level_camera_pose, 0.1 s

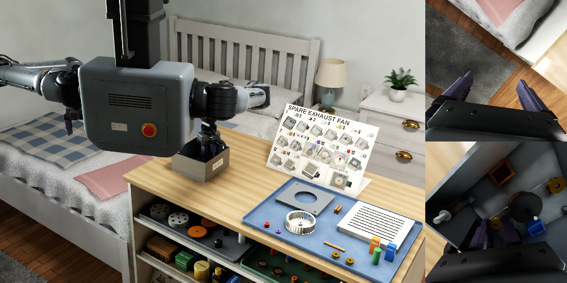R -1 968 1837, 1 100 2, -87 2 -50, 30. L -541 822 1752, 0 100 1, 98 0 -21, 94. Base. Camera 1004, 1 44 90, 100 -2 0
R500742709501600502413502450030 L365706688500600501598500479094 B500500500

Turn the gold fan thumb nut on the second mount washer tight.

R500742709501600503443503418030
